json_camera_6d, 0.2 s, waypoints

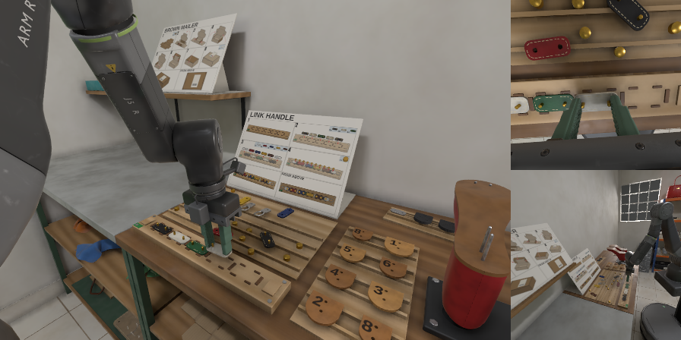R -79 156 522, 8 92 37, 83 14 -54, 38. Base. Camera 381, -1 -94 -35
{"arm": {"position": [-0.079, 0.156, 0.522], "rotation": [0.549, -0.352, 0.758, 0.832, 0.145, -0.535], "gripper": 0.038}, "base": [0.000, 0.000, 0.000]}

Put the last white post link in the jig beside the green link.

{"arm": {"position": [-0.077, 0.165, 0.516], "rotation": [0.578, -0.361, 0.732, 0.810, 0.147, -0.568], "gripper": 0.030}, "base": [0.000, 0.000, 0.000]}
